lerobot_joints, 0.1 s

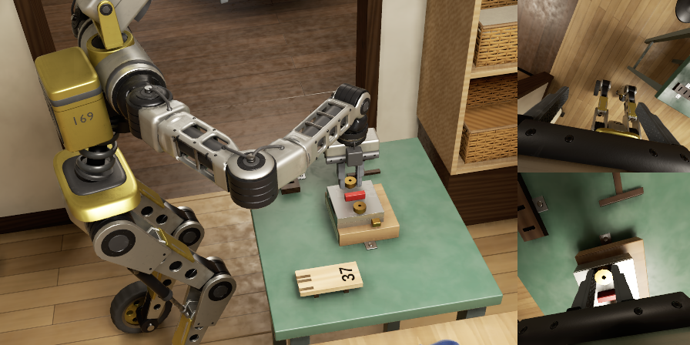R joints 85 76 -85 102 -91 91 136, 411 -396 902, 0 0 -100, 94 -33 0, 26. L joints 145 43 -114 105 -49 97 -124, 360 183 1136, 0 0 -100, 0 -100 0, 110. Torso joints 358. Camera -181 -1343 1873, 29 71 -64, 90 -43 -7
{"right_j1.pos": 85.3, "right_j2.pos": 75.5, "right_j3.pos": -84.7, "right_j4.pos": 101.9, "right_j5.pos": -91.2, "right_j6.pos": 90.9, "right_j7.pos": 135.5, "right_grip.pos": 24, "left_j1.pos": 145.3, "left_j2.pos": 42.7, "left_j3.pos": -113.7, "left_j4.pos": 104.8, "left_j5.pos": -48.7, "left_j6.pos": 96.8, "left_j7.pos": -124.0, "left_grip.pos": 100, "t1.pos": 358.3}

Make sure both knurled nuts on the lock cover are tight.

{"right_j1.pos": 85.2, "right_j2.pos": 75.5, "right_j3.pos": -84.7, "right_j4.pos": 101.9, "right_j5.pos": -91.1, "right_j6.pos": 91.0, "right_j7.pos": 136.3, "right_grip.pos": 0, "left_j1.pos": 145.3, "left_j2.pos": 42.7, "left_j3.pos": -113.7, "left_j4.pos": 104.8, "left_j5.pos": -48.7, "left_j6.pos": 96.8, "left_j7.pos": -124.0, "left_grip.pos": 100, "t1.pos": 358.3}
